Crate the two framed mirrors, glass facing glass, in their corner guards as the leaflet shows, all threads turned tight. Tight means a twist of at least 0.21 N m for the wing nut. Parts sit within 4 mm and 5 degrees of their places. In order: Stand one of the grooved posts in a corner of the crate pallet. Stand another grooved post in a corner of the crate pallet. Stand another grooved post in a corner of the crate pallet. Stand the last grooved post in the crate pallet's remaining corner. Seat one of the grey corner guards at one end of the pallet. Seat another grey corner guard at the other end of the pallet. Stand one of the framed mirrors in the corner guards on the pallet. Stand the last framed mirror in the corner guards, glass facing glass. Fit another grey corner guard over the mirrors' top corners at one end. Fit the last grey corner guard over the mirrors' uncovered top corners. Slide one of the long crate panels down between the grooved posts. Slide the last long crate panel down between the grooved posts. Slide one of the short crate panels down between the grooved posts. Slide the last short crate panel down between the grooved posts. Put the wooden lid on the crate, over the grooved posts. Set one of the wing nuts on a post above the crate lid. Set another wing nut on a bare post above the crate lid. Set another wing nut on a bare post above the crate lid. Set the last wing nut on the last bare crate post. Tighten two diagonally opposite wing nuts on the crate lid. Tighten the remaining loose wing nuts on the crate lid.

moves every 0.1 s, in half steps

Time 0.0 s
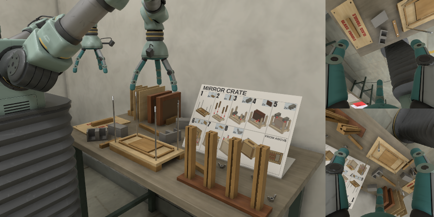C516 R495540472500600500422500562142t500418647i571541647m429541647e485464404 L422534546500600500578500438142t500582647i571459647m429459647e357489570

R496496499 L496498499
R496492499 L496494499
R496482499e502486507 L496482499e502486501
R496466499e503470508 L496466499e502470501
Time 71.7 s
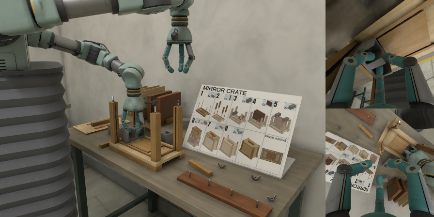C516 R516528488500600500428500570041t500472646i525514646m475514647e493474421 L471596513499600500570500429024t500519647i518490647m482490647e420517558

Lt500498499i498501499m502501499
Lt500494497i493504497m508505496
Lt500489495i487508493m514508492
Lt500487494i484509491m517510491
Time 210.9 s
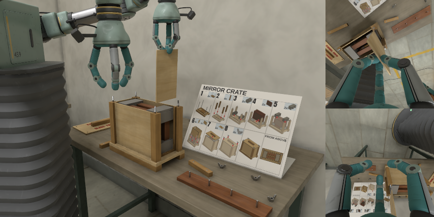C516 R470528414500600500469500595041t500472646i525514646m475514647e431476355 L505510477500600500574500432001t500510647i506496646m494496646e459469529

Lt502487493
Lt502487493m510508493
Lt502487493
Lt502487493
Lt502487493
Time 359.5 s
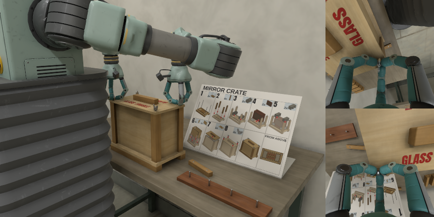C516 R516562488500600500494500600009t500484630i510503632m490506632e538514422 L450562510501600500436501423009t500512631i511491633m489499631e404471553

R501496496499566502500t500505496i484499489m516493487
R501496496500566500500t500502498i487501492m514494490e486536508
R500496496500554500500t500504497i485500491m516493488
R499496497500534500500t500505496i483499489m517492486
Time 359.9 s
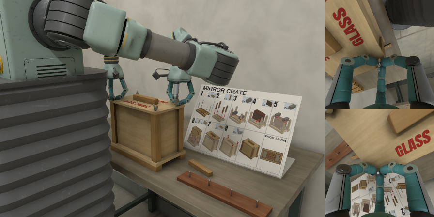C516 R517562488500600500532500595010t500484630i510503632m490506632e536519422 L450562510501600500436501423009t500512631i511491633m489499631e404471553

Rt500502498i487500492m515494489 Lt500492494i485521480
Rt500503497i486500491m515493488
Rt500504497i484499490m517492487
Rt500506496i483498488m518491485
R499496497499496502500t500503498i491498495m510495493
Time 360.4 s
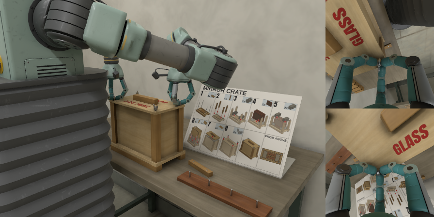C516 R517562488500600500538500593010t500484630i510503632m490506632e536521423 L450562510501600500436501423009t500512631i511491633m489499631e404471553

R497496497499490502500t500499500i499500500m501500500
R496496499499484502500t500498500i501501500m499501500
R497496497500480500500t500497500i502502500m498502500
R499496497500480500500t500496500i504502500m497502500
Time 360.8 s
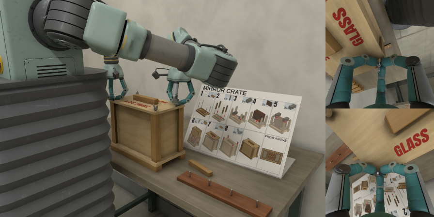C516 R516562488500600500530501595013t500482630i511504632m489507632e536520423 L450562510501600500436501423009t500512631i511492633m489499631e404471553

R499498497500480500500t500492501i510507500m490505500
R498498499500478500500t500487503i511508500m489506500
R499498497500474500500t500488502
R499496497502458501500t500497501m495502500
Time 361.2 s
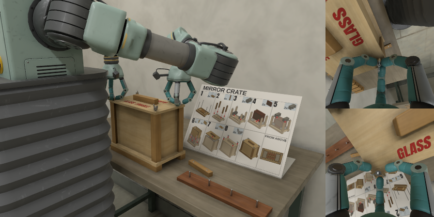C516 R516562488500600499517501599036t500470633i521511632m479513632e536519423 L450562510501600500436501423009t500512631i511492633m489499631e404471553

R499496497502436501500t500504499i502502500
R498498499500408500500t500505500
R496498499500384500500
R496498499500370500500
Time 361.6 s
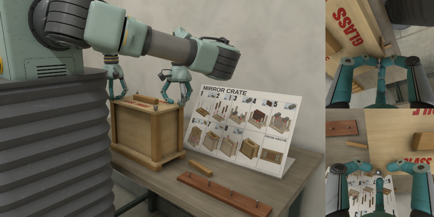C516 R516562488500600500468500595037t500473633i523513632m477513632e538514423 L450562510501600500436501423009t500512631i511492633m489499631e404471553

R497496497500364500500
R498496495500362500500
R500496496502362501500
R500498496502362501500 Lt500492496i484521480m515492493
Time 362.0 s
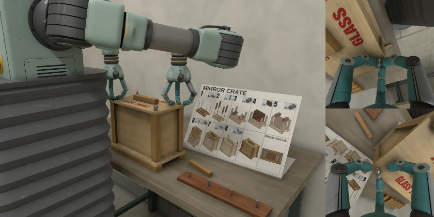C516 R516562488500600500408500539037t500473633i523513632m477513632e539507422 L450562510501600500436501423009t500512631i511492633m489499631e404471553

R499498497500362500500
R497498497500362500500
R499496497500362500500
R500496496500362500500
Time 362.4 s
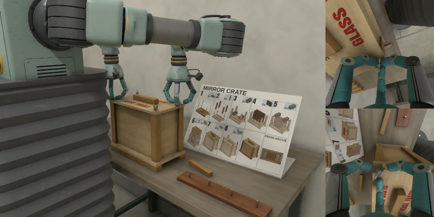C516 R516562488500600500410500457037t500473633i523513632m477513632e540500422 L450562510501600500436501423009t500512631i511492633m489498631e404471553

R501496496500360500500
R500498496500360500500
R501498498500362500500
R501498498502362501500
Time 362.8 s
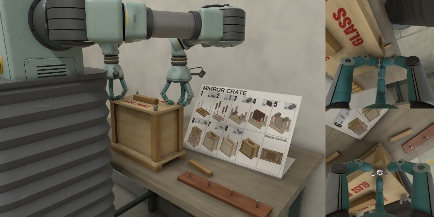C516 R516562487500600500473500404037t500473633i523513632m477513632e541494422 L450562510501600500436501423008t500512631i511492633m489498631e404471553

R501496498502362501500
R499498497500362500500
R501496498500362500500
R500498500500360500500
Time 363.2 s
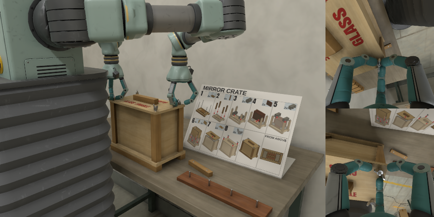C516 R517562488500600500554500416037t500473633i523513632m477513632e540488423 L450562510501600500436501423008t500512631i511492633m489498631e404471553

R500498500500360500500
R500498500500360500500
R498496499500362500500
R500496500500362500500
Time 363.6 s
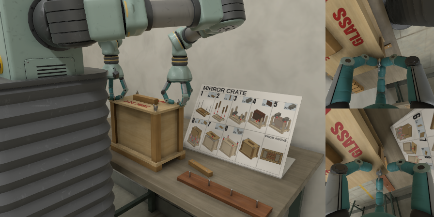C516 R517562488500600500599500486037t500473633i523513632m477513632e540483424 L450562510501600500436501423008t500512631i511492633m489498631e404471553

R498498499500362500500
R498498499500386500500
R498498499500432500500
hold
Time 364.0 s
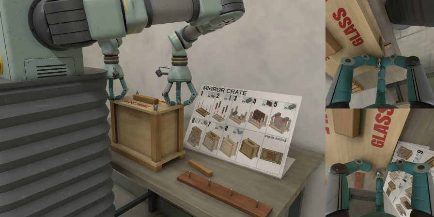C516 R517562488500600500585500552037t500473633i523513632m477513632e539480425 L450562510501600500436501423008t500512631i511492633m489498631e404471553

R499496497500494500500
hold
hold
R500498496500548500500t500505500i496498500m504498500
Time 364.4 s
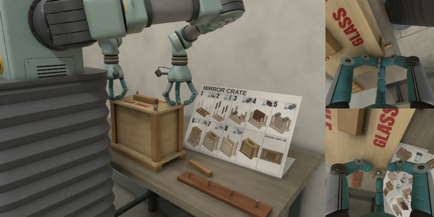C516 R517562488500600500584500555037t500473633i523513632m477513632e539480425 L450562510501600500436501423008t500512631i511492633m489498631e404471553

R502498494500588500500
R503498493500584500500m504498500
R501496496500548500500t500503500i496498500m504498500
Rt500503500i496498500m504498500
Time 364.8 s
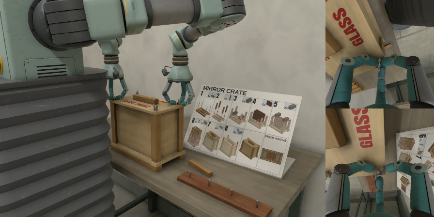C516 R517561487500600500599500515028t500478633i519511632m481511632e539482424 L450562510501600500436501423008t500512631i511492633m489498631e404471553

Rt500503500m504498500
Rt500504500i496498500m504498500
R499498497500502500500t500504500i496498501m504498500
Rt500504500m504497500
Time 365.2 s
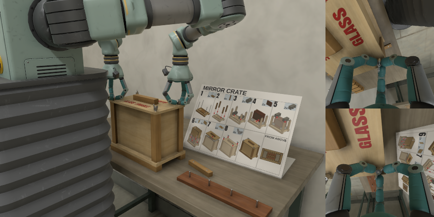C516 R517561488500600500599500513018t500483633i515508632m486508633e539482424 L450562510501600500436501423008t500512631i511492633m489498631e404471553

R499498497500506500500t500504500i496498500m504497500
R499498497500516500500t500499500i495497500m504497500
R499498497500534500500i495497500m505498500
R500498496500570500500i498499500m505497500
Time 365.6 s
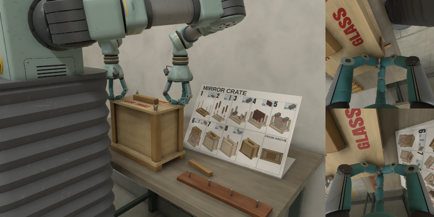C516 R517561487500600500600500504012t500483633i511506633m490506633e539482424 L450562510501600500436501423008t500512631i511492633m489498631e404471553

R498498495500604500500i500500499m505497499
R496498494500626500500t500504498i495498497m503497497
R493498495501634498500t500509495i489494492m508492491
R493498497501636498500t500514491i484491487m513488486
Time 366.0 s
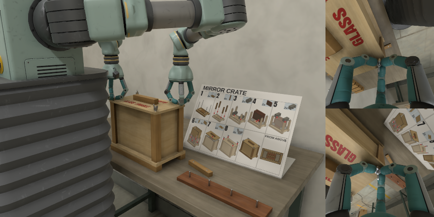C516 R517561487499600500580500440008t500483633i509505632m494508632e540485422 L450562510501600500436501423009t500512631i511492633m489498631e404471553

R493498497501638498500t500514491i484490486m514488486
R494496498500638500500t500514491
R494496500500638500500m512487487
R496496500500638500500
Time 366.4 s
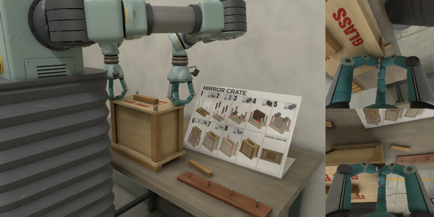C516 R517562486500600500509500400007t500484633i509504632m498508630e541490421 L450562510501600500436501423008t500512631i511492633m489498631e404471553

R496498500500638500500i483491486m508487490e499540502 Le503500499
R493496502500636500500
R495496502500636500500
R494498504498638499500t500514490i484492486m507485490
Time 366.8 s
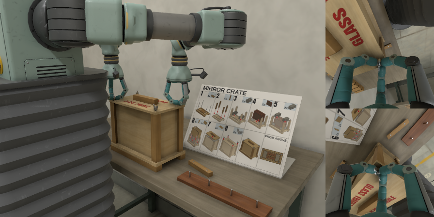C516 R516562486499600500432500426007t500484633i509503632m499510630e541497421 L450562510501600500436501423008t500512631i511492633m488498631e404471553

R497498503498632499500
R499498504500600500500m504484491
R502498501500564500500
R499498497500492500500m503482492 L499498497500500500500
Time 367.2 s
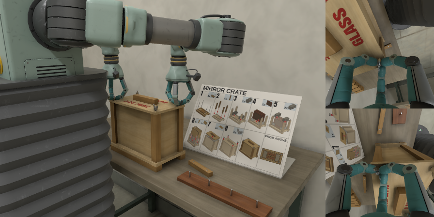C516 R516562487500600500402500481008t500483633i510502632m501510630e540501421 L450562510501600500436501423008t500512631i511492633m488498631e404471553

hold
hold
hold
Rt500515489m503483491
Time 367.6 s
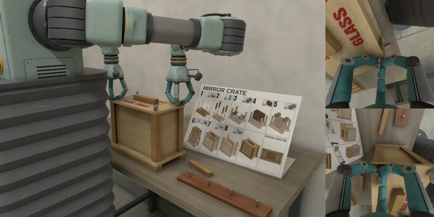C516 R516562487500600500405500469007t500483633i509502631m499509630e541500421 L450562510501600500436501423008t500512631i511492633m489498631e404471553

R500498500500500500500t500512491i487494489m504487493 L499498497500500500500t501494496i485516483m512495494
R500498500500492500500t500505497i494498496m502496498 L499498497499492502500t500498498i494507495m504499498
R498496499500480500500t500499500i501500500m499500500 L499498497499480502500t500501500i501500500m499500500
R498496499502472501500t500498500i502501500m498501500 L499496497499472502500t500502500i502499500m498499500
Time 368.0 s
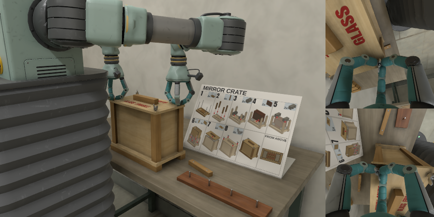C516 R516562487500600500407500463009t500482633i509503632m499510631e541500421 L450562510501600500442500418011t500513631i511491633m487499631e404472553

R498496499502470501500t500496500i503501500m497501500 L498496499499470502500t500503500i503498500m498498500
R498496499500478500500t500496500i504502500m496501500 L498498499500478500500t500504500i504498500m497497500
Rt500489500i512508500m483506501 L498498499t500512501i510496500m491491501
Rt500491500i512509500m477506501 Li510496500m488489501
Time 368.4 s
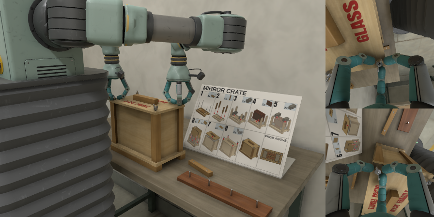C516 R516561487500600500412500452024t500474633i516507632m490513631e541499421 L450562510500600500452500412025t500521632i517488633m482493632e404473554

Rt500496500i509507501m476506501 L498496499i508497499m492491501
R498496499m483502501 L498494499t500503500i504499499m497495500
R499492497m497499501 L498492499
R499476497500498500500t500501499i501501500m504497501 L499478497500498500500t500501500m501500500
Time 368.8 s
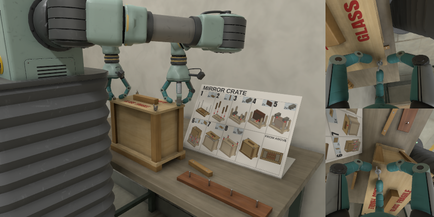C516 R516561487500600500412500452040t500473633i523512633m472516632e541498421 L450561510500600500452500412037t500526632i523487632m477487632e404472554

R497460497500492500500 L498462499500492500500
R490456492500462500500 L505456504500462500500
R484466485500428500500 L511462511502428501500
R480478480500396500500 L518474515499396502500
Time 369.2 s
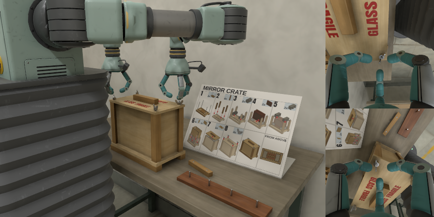C516 R514554486500600500429500430037t500473632i523513632m477513633e541493421 L452554511500600500478500402037t500527632i523487632m477487632e402469554

R478488479500378500500 L521484519500378500500
R477494476500372500500 L522490521500370500500
R475496476500368500500 L522492521500368500500
R475494476500368500500 L522492521500368500500
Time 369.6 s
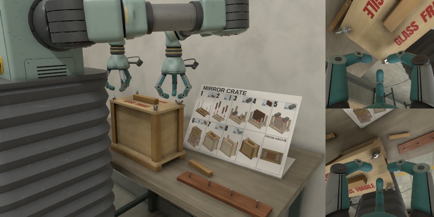C516 R511554482500600500499500400037t500473632i523513632m477513633e541487419 L456553515500600499554500416037t500527632i523487632m477487632e402473555

R475494476500368500500 L520494520500368500500
R475494476500370500500 L520494520502368501500
R475496476500370500500 L522496521502368501500e508518501
R475496476500368500500 L523496519502368501500
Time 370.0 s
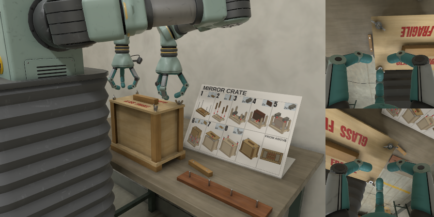C516 R506553478500600500572500430037t500473632i523513632m477513633e541482418 L460552519500600500598500481037t500527632i523487632m477487632e402477555

R477496476500368500500 L523498519500368500500
R477496476500368500500 L522498521501368498500
R477496476499368502500 L522498521501368498500
R475494476500368500500 L522498521502368501500
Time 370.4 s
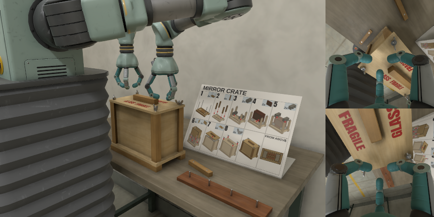C516 R503553474500600500600500504037t500473632i523513632m477513633e541477417 L464552523500600500582500558037t500527632i523487632m477487632e403481556

R475494476500370500500 L522498521500368500500
R475494476500370500500 L522498521500366500500
R475496476500368500500 L522498521500366500500
R475496476500368500500 L523498519502368501500
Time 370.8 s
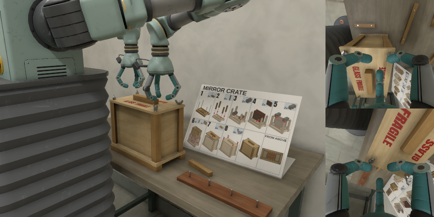C516 R498552470500600501567500575037t500473632i523513632m477513633e540472417 L469552527500600499514501599037t500527632i523487632m477487632e404486556

R477500476500370500500 L523500519502370501500
R480514480498384499500 L519514518502384501500
R483530483498406499500 L516532515500404500500
R487542489500440500500 L509544510500440500500
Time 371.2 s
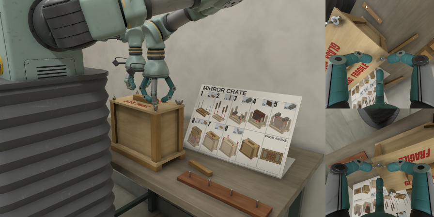C516 R495556466500600500505500600037t500473632i523513632m477513633e539470418 L472556531499600500449500586037t500527632i523487632m477487632e406492555

R492542493 L503542503501470498500
R495530496500492500500 L500528500
L497514497
hold
